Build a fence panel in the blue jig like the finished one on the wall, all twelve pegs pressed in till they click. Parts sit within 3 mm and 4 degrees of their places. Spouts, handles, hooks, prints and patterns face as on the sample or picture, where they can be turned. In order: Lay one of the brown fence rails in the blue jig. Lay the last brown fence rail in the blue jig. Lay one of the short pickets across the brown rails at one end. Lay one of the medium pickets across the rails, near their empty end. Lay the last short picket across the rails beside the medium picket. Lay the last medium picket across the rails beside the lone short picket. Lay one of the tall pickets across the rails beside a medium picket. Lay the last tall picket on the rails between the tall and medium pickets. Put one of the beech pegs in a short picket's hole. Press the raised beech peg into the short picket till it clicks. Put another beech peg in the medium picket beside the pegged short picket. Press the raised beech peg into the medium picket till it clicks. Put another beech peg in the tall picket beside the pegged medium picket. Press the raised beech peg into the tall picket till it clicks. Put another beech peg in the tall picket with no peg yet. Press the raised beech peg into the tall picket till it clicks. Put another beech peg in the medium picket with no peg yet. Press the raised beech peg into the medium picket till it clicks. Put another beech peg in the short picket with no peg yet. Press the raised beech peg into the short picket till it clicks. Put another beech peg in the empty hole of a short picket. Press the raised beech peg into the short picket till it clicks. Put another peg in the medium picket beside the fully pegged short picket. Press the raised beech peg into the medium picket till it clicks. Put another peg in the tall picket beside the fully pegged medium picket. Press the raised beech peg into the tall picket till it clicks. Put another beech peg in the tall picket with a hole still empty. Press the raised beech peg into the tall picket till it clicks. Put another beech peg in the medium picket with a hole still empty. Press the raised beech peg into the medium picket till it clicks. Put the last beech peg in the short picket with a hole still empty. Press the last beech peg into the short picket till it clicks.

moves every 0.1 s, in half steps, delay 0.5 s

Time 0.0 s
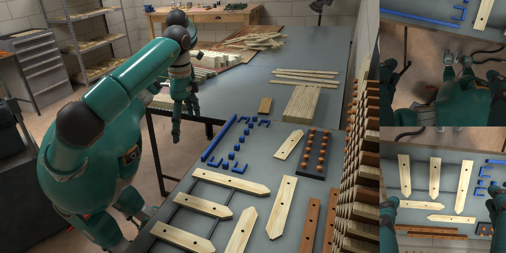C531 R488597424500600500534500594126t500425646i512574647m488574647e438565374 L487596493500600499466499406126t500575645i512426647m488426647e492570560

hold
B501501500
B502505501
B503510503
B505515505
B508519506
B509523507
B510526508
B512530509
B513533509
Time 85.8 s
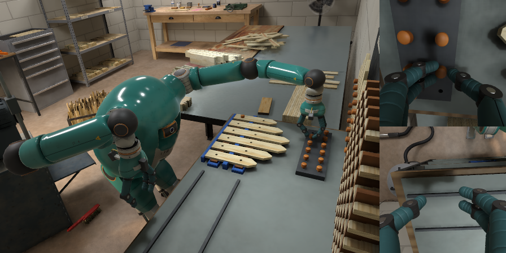C531 R453637398500600500546500589048t500467645i512532647m488532646e381600400 L610659490505600498412506547012t500515646i512487647m488484647e560606549

L500486500i500505498m500512495
L498470501t500489495m500514494
L484458508i500502500
L465452520
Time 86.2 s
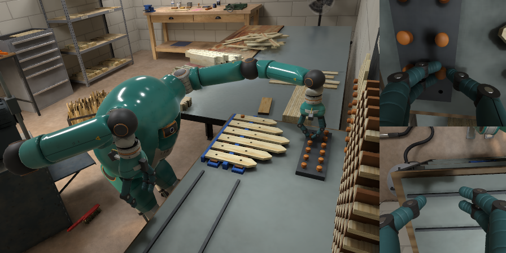C531 R453637398500600500546500589048t500467645i512532647m488532646e381600400 L610659490505600498412506547008t500513646i512490646m488485647e560606549

L438462535
L417478547e500468594
L409490552499500503500
L404496552
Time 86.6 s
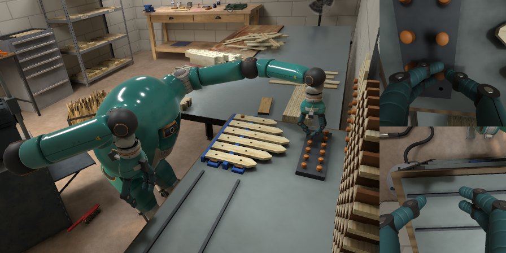C531 R453637398500600500546500589048t500467645i512532647m488532646e381600400 L610656490505600498412506547004t500511644i512493645m488485647e560604549

L404500552
L407502553
L408502555
L409500554
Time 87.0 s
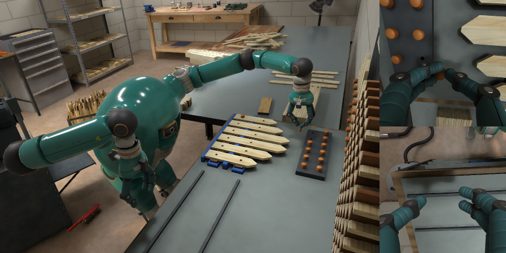C531 R453637398500600500546500589048t500467645i512532647m488532646e381600400 L598648497506600498412507547004t500511644i512493645m488485647e560598564

L407500553e476488561
L407500553e475488557
L408502550e475492552
L415506548
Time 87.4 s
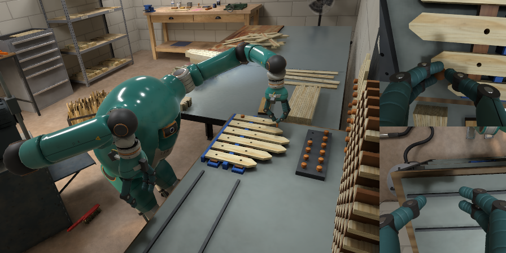C531 R453637398500600500546500589048t500467645i512532647m488532646e381600400 L577647508506600497412507547004t500511644i512493645m488485647e558595583

L435508536
L459506522t500490496i500501500m500515494
L482504509
hold
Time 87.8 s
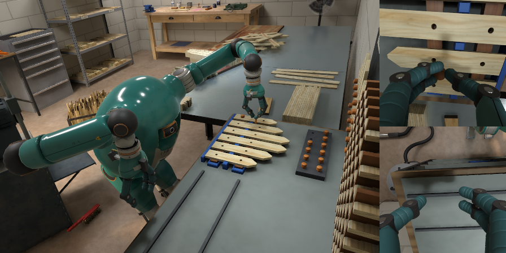C531 R452637398500600500546500589048t500467645i512532647m488532646e381600400 L557647520506600497412507547004t500511644i512493645m488485647e553593596

hold
hold
L497510499
L497520497
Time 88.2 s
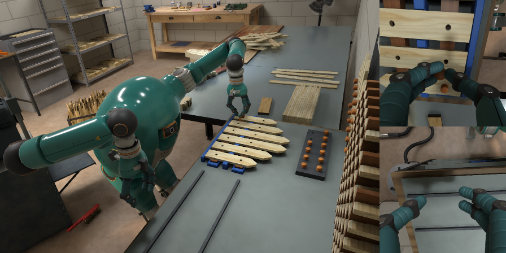C531 R452637398500600500546500589048t500467645i512532647m488532646e381600400 L543648528506600497412507547005t500511644i512493645m488485647e549593604

L497526497
L497526499
L497524499498500501500
L498522501t500492497m500512496
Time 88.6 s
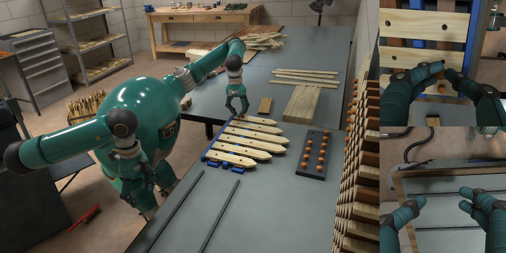C531 R453637398500600500546500589048t500467645i512532647m488532646e381600400 L542649529506600497412506547005t500511645i512493645m488485647e549593604

L500518500t500497499i500501500m500504499
L500510500t500501500i500499500m500499500
Lt500502500i500497500m500498500
Lt500503500i500496500m500497500
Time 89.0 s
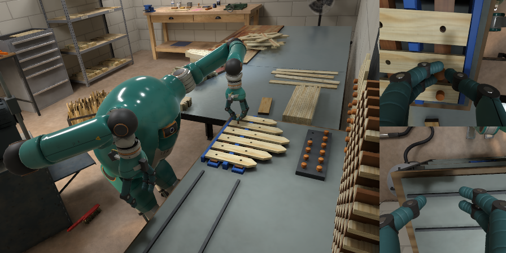C531 R453637398500600500546500589048t500467645i512532647m488532646e381600400 L542654528506600497412506547005t500511645i512493645m488485647e550595603

Lt500504500i500495501m500496500
Lt500507500i500488501m500495500
Li500487501
Li500490501m500500499
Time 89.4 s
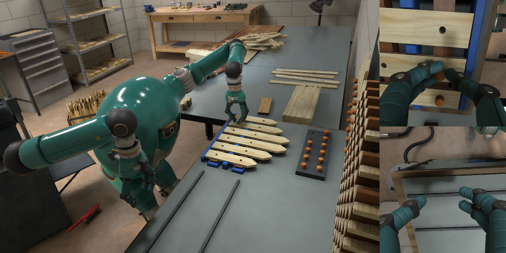C531 R452637398500600500546500589048t500467645i512532647m488532646e381600400 L542656528506600497412507547006t500512645i512493645m488484647e550596603

L500498500i500497501m500502500
L502484499503500503500i500501500m500503500
L504470499505500507500i500502500
L516466492507500512500
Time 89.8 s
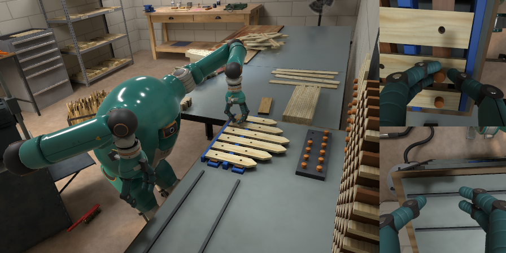C531 R452637398500600500546500589048t500467645i512532647m488532646e381600400 L542657528505600497412506547015t500516645i512488646m488479647e550596603

L527472487508500514500e508488476
L529488487508500514500
L524506489506500510500
R500500500 L513520495504500505500
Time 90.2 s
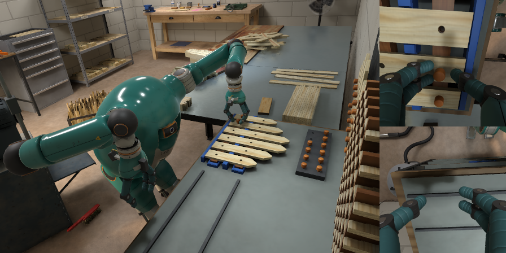C531 R453637398500600500546500589048t500467645i512532647m488532646e381600400 L542656528504600498412505547023t500520645i512479647m488479647e550595603

L504530499
L500538500
L501544502t500501501
L501540502t500502502
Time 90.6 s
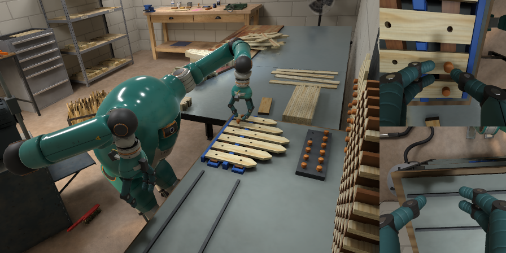C531 R453637398500600500546500589048t500467645i512532647m488532646e381600400 L546650526494600503412494547022t500520645i512481647m488481647e552594599

Lt500503503
Lt500503504
Lt500504504
L503526501t500504505
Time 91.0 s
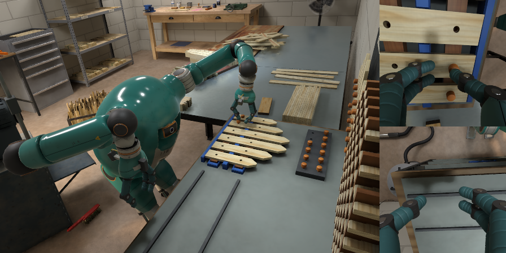C531 R452637398501600500546500589048t500467645i512532647m488532646e381600400 L547654525492600505412491547021t500519644i512481647m488481647e553596597

L503514501t500505505
L506502500
L517486489t500505503
L533474474499500496500t500504502
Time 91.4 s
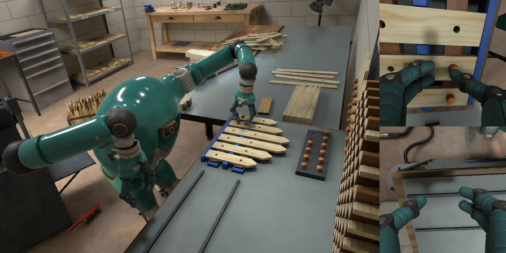C531 R452637398500600500546500589048t500467645i512532647m488532646e381600400 L547656525491599505412490547021t500519643i512481647m488481647e554596597

L554472456498500494500t500500499e511488462
L572482442497500493500t500498498
L581492437497500493500t500497497
L582498434495500493500
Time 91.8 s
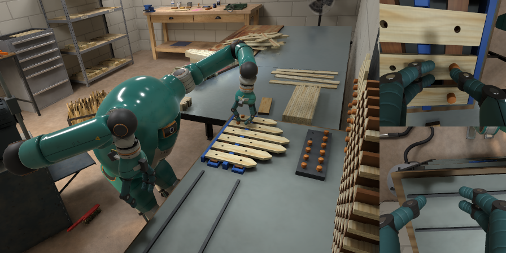C531 R452637398500600500546500589048t500467645i512532647m488532646e381600400 L548655525491599505412490547023t500520647i512481647m488481647e554596597

L579500433495500491500t500499499
L579500433496500491500e511504429
L580500435497500493500e508504426
L582500434495498493500e505506423
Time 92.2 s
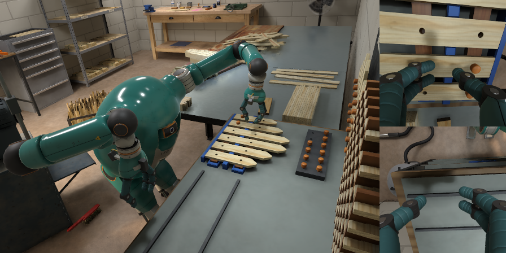C531 R452637398500600500546500589048t500467645i512532647m488532646e381600400 L559650516494600504412493547025t500523647i512481647m488481647e556595588

L582502434495500491500e503512418
L580502435496500491500e495512414
L575506439497500493500e490514407
L571510445497500493500
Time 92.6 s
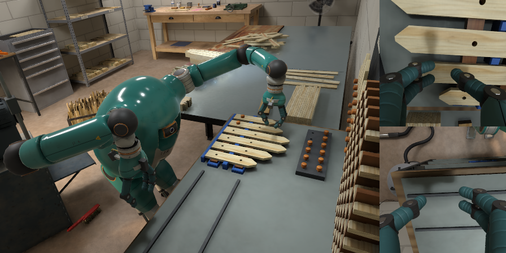C531 R453637398500600500546500589048t500467645i512532647m488532646e381600400 L576650502498600501412498547023t500521645i512481647m488481647e560597573

L548522462
L523534482t500496500i500504500m500504500
L509534495t500495500i500505500m500505500
L504528499i500505500m500505500
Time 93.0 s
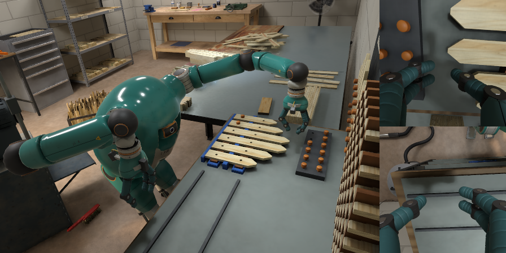C531 R453637398500600500546500589048t500467645i512532647m488532646e381600400 L594651488502600499412503547023t500521645i512481647m488481647e560599555

L500518500t500495500i500505500m500505500
Lt500495500i500505500m500505500
L500502500i500505500m500505500
Lt500497498i500503498m500503498
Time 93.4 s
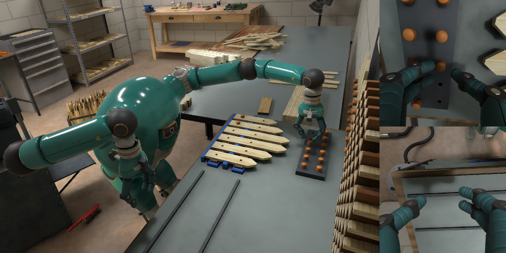C531 R453637397500600500546500589048t500467645i512532647m488532646e381600400 L604655479505600498412505546021t500520645i512481647m488481647e557603540

Lt500492496i500506497m500506497
Lt500488494i500509496m500509496
L500498500
L500484500i500509496
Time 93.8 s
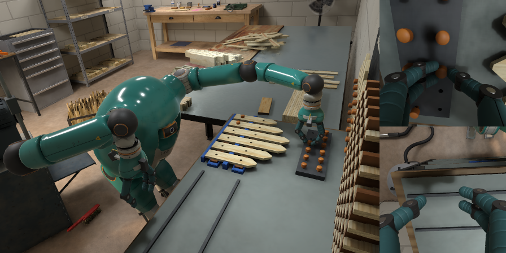C531 R453637398500600500546500589048t500467645i512532647m488532646e381600400 L605659479505600498412506546011t500514646i512486647m488487647e558605541

L498470501
L481458507
L464452518i500509497
L441460529
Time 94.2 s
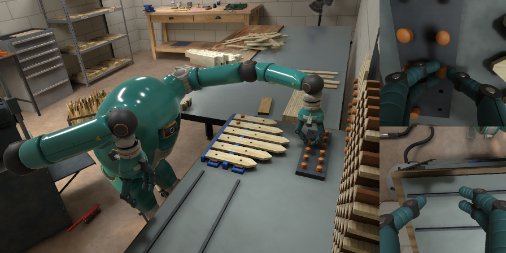C531 R453637398500600500546500589048t500467645i512532647m488532646e381600400 L605660479505600497412506546008t500513645i512488646m488488646e558605541

L419476540501500502500
L407488547
L403496548e500478579
L403500548499500503500
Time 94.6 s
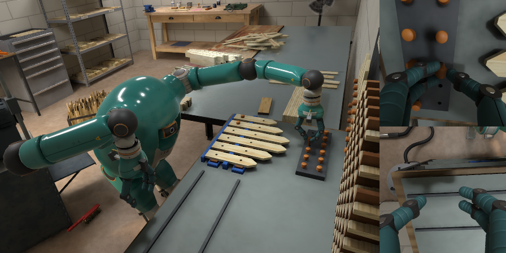C531 R453637397500600500546500589048t500467645i512532647m488532646e381600400 L603654480505600498412506546007t500513644i512488646m488489646e558602542

L403502548
L405502549
L405500549
L405500547e488484546
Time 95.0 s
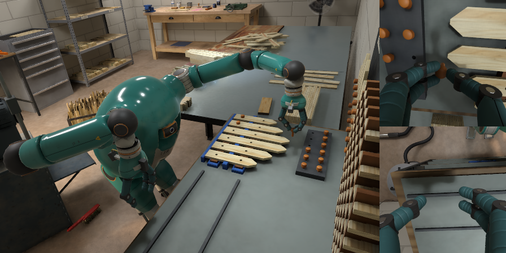C531 R453637398500600500546500589048t500467645i512532647m488532646e381600400 L587647488506600498412506547007t500513644i512488646m488489646e560597559

L405500547
L407502547
L410504543
L431506533
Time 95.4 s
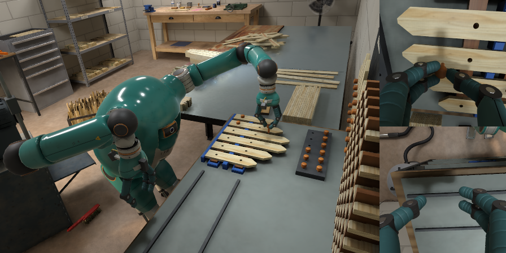C531 R453637398500600500546500589048t500467645i512532647m488532646e381600400 L566647498506600497412507547007t500513644i512488646m488489646e559594574

L457506521
L478506511
hold
L500500500501500502500
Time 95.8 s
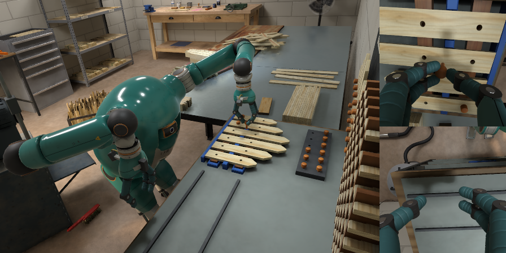C531 R452637398500600500546500589048t500467645i512532647m488532646e381600400 L546647509506600497412507547007t500513644i512488646m488489646e556591584

hold
L501502497
L502510499e498496501
L501518502499500498500
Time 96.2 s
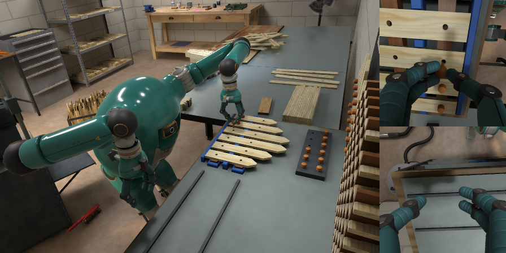C531 R453637398500600500546500589048t500467645i512532647m488532646e381600400 L535648514506600497412507547007t500513644i512488646m488489646e555590587

L500524500499500496500
L498528501
L497528499
L499524498t500491497i500507497m500507498
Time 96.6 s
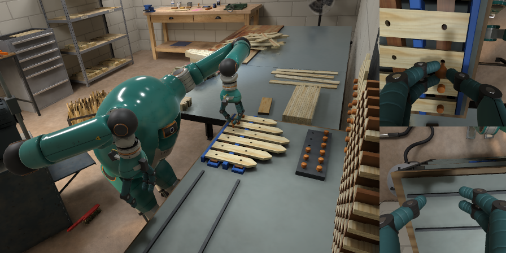C531 R453637398500600500546500589048t500467645i512532647m488532646e381600400 L535649514505600497412506547007t500513644i512488646m488489646e555591586

L500518500t500497499i500503499m500503499
L500510500t500501500i500499500m500499500
Lt500502500i500498500m500498500
Lt500503500i500497500m500497500
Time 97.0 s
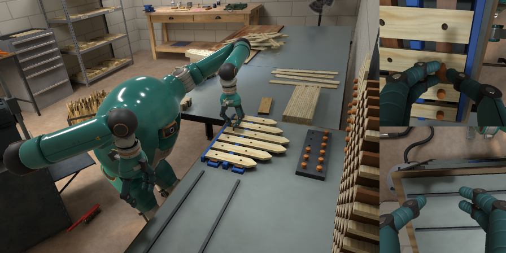C531 R453637398500600500546500589048t500467645i512532647m488532646e381600400 L535654514507600497412508546007t500513644i512488646m488489646e556591586

Lt500504500i500496500m500496500
Lt500506500i500495500m500494500
Lt500504500
Lt500502501
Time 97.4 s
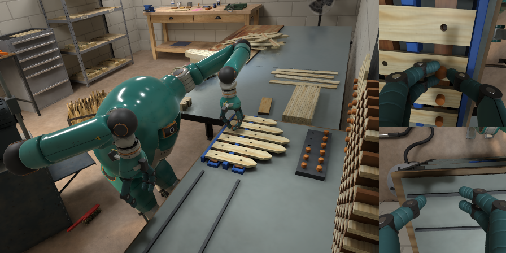C531 R452637398500600500546500589048t500467645i512532647m488532646e381600400 L535656514507600497412508546008t500513645i512488646m488488646e556593586

L500486500501500504500t500501501
L502470499504500509500
L512464493507500512500
L525472486508500514500
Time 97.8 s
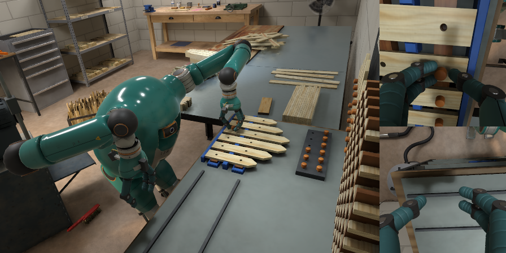C531 R453637398500600500546500589048t500467645i512532647m488532646e381600400 L535657514507600497412508546017t500518645i512483646m488484646e556593586

L527488485508500514500
L522504489507500512500
L512518493505500507500
L503528497
